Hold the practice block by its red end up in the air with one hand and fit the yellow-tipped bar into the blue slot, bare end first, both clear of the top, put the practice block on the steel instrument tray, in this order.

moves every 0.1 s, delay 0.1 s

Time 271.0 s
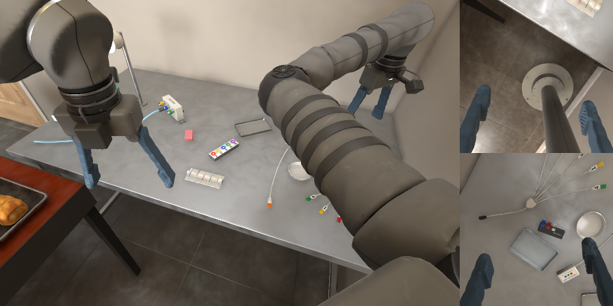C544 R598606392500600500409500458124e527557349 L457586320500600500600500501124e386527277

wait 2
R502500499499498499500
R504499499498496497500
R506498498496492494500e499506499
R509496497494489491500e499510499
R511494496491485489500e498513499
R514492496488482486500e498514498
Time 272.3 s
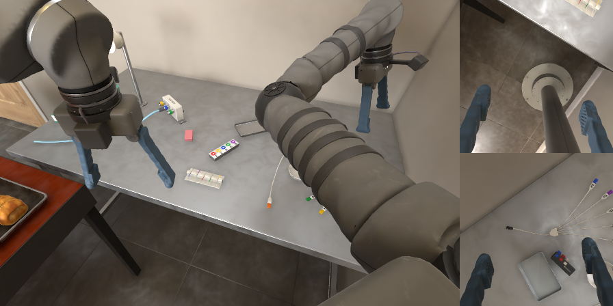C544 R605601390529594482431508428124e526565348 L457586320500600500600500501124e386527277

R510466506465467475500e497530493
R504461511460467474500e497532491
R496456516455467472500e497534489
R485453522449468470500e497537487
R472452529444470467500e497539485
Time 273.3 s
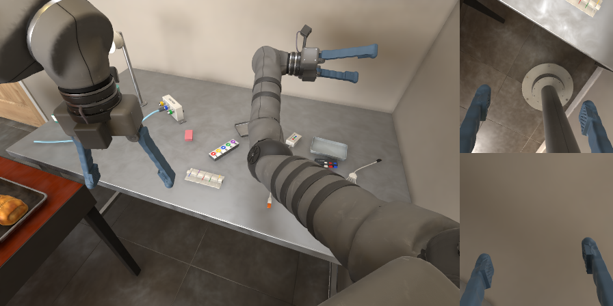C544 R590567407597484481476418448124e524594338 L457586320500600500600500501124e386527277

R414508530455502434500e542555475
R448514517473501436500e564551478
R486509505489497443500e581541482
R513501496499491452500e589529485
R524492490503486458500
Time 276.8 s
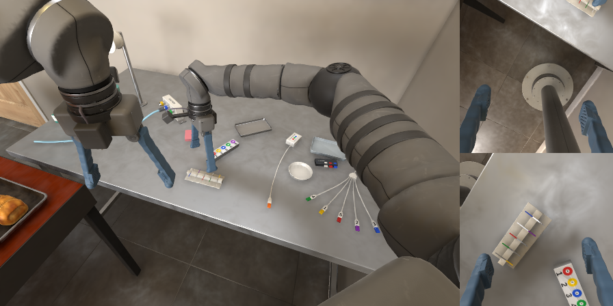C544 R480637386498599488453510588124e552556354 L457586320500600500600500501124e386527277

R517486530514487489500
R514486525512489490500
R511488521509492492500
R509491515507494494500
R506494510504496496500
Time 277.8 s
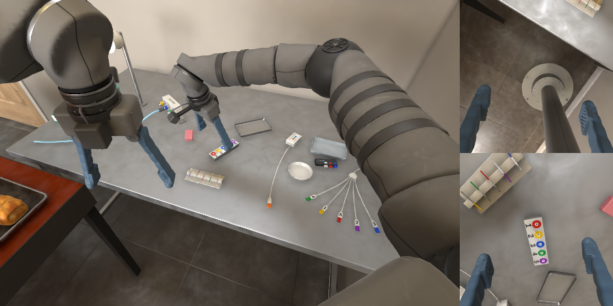C544 R490630403519597517433500574124e549547353 L457586320500600500600500501124e386527277

R500515500501500500460
R500525500500500500460
R500530500500500500500
R500532500
R500532500501500500460
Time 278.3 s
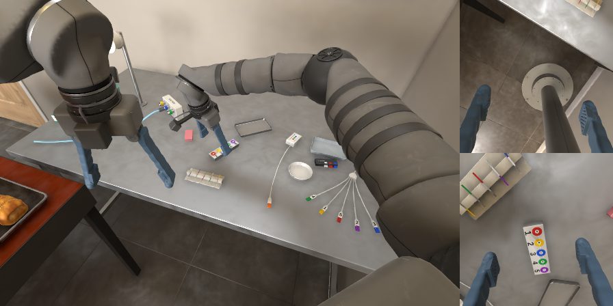C544 R490638403519597517433500574095e548550353 L457586320500600500600500501124e386527277

R500529500501500500466
R500526500
R500519500
R500513500
R500506500
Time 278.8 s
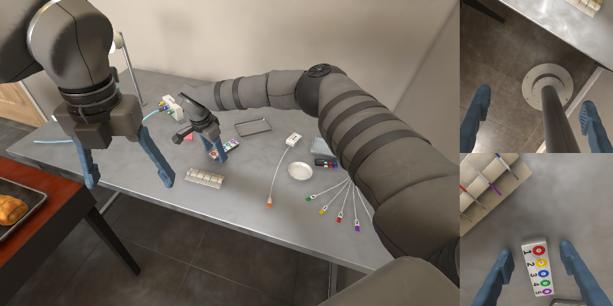C544 R490649403519596518433500574053e546558353 L457586320500600500600500501124e386527277

R500503500
hold
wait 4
R500500500500500500460
R500500500500500500460
R500500500500500500460
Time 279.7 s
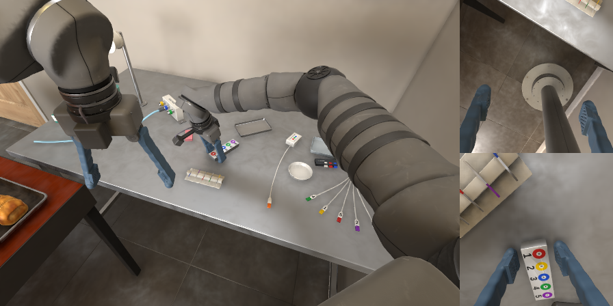C544 R490650403519596518433500574050e546559353 L457586320500600500600500501124e386527277

hold
R500500500500500500466
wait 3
R500496500
R500492500
R500486500
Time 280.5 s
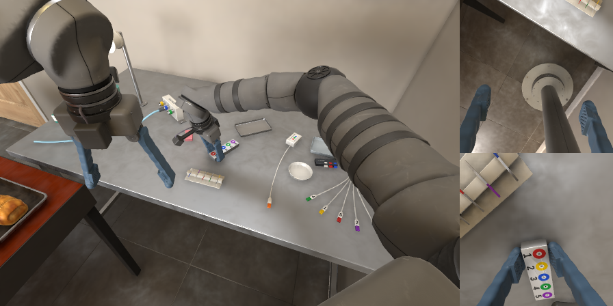C544 R490650403519596518433500574033e546559353 L457586320500600500600500501124e386527277

R500483500
R500485500
hold
R500497500
hold
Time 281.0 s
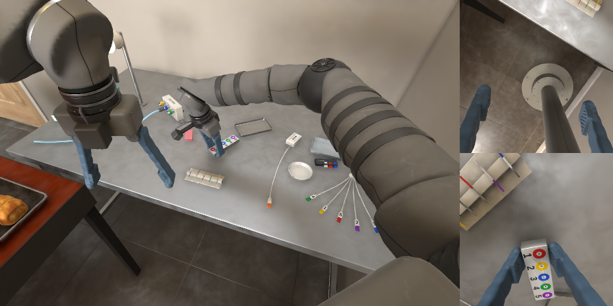C544 R490644403519596518433500574033e547555353 L457586320500600500600500501124e386527277

hold
R500497500 L505505507501501500460
R500494500500501500500 L510510516503502499460
R501487500500507502500 L518519527504504499460
R503482499499515505500 L522524535506505498500
R504477499499524508500 L525527539507505498460
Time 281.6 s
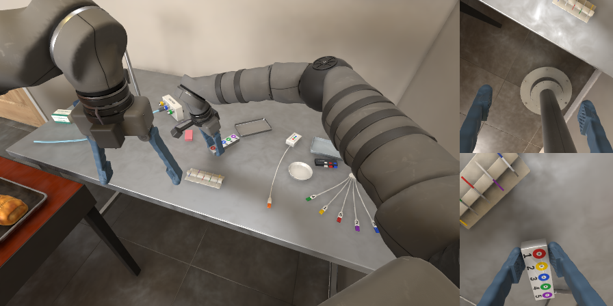C544 R490642403519597517436499577033e547554353 L461589326501600503600499498110e388529280

R506477498498530510500 L525527539507505498460
R508478497497534510500 L522524535507505499460
R510481497496536510500 L520522531506505499460
R510482497495536509500 L518520527506504499460
R510484497495536508500 L516519525505504499460
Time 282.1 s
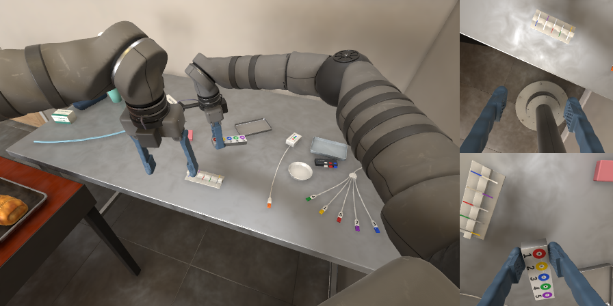C544 R493633402510599507477496597033e555552354 L470600341503599511600498491073e397536288

R511485497494536507500 L516518524505503499460e513518510
R512486497493537506500 L515518524505503499465
R513487497493537506500 L515518523505503499500
R514488496492536504500 L515518524505504499500
R514488496491536504500 L516520524505504499500
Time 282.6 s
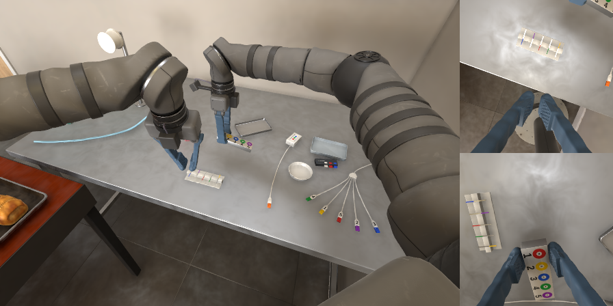C544 R497627401501600495526504597033e563552353 L476607351505599516599497486008e404543293

R515487496490536503500 L517522526506504499500
R517487496490536502500 L519525530506504499500
R519487495489535501500 L521529533507505499500
R520489495489531500500 L524536539508506499500
R519490496490526500500 L527542542509506499500
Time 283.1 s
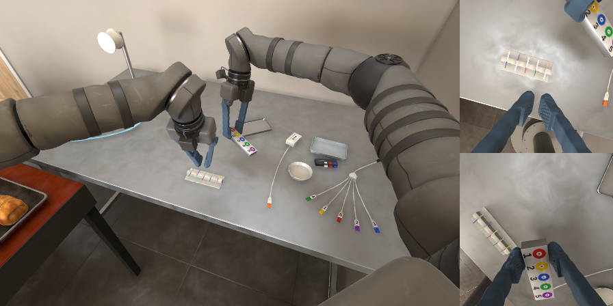C544 R505622399490598483574519564033e571553352 L485618364508597524598497479008e412550297

R514493497494517499500 L525544539509506499500
L522542532509505500500e527535505
L514535522507504500500
L508527513506503500500
L503516506
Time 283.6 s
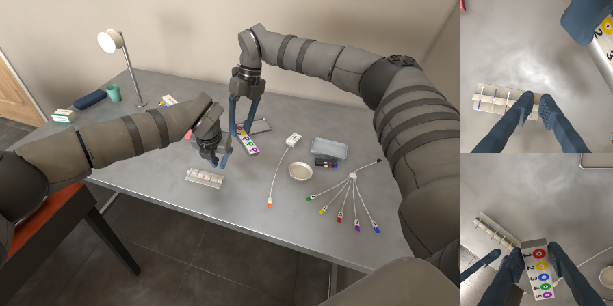C544 R509620398486597478585523547033e575553351 L494634377510594533596499472008e425563301

L501507502
hold
hold
L500500500
R500500500499500500500
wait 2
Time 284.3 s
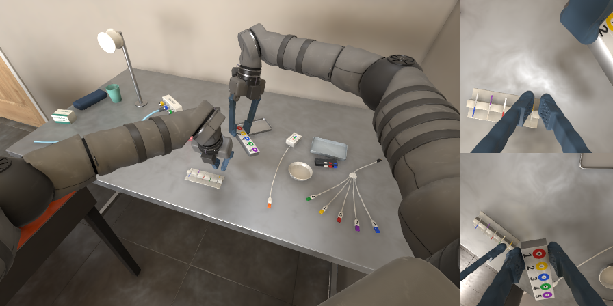C544 R509620398487597478585523547033e575553351 L494638379511593536595500470008e426566300

hold
L500507501500501500500
L500515501500502500500
L500521501
L500520500500502500500
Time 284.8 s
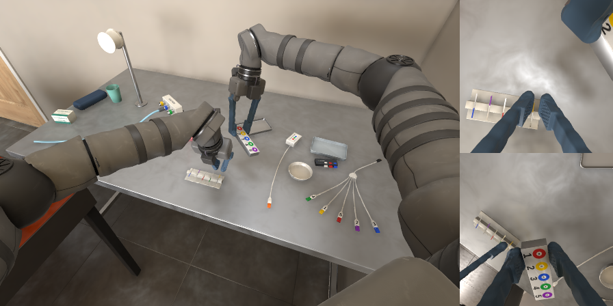C544 R509620398487597478585523547033e575553351 L494640379511593536595500469008e426567300

L500513500
hold
L500502500
hold
hold
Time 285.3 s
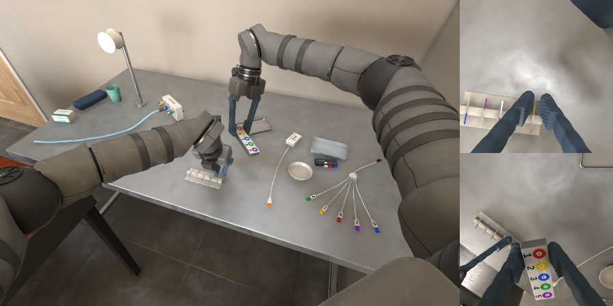C544 R509620398487597478585523547033e575553351 L494645379512593535595500468008e427570300

L499504500
L499507500
L499509500
L500508500500500499500
hold
L500503500
